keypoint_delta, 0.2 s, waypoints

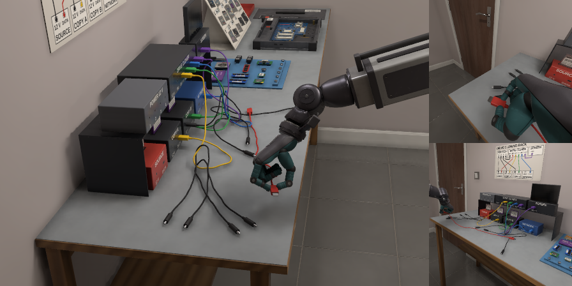R 108 708 1116, 9 87 -48, -99 5 -11, 0, tips 17 36 104, 18 62 104, 7 32 71, -8 28 66, -17 31 57. Base. Camera 777, -2 46 89, 100 4 0

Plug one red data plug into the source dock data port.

R493500522484500494475500501t503519488i504483490m500500500r500500498l500500501 B500500500
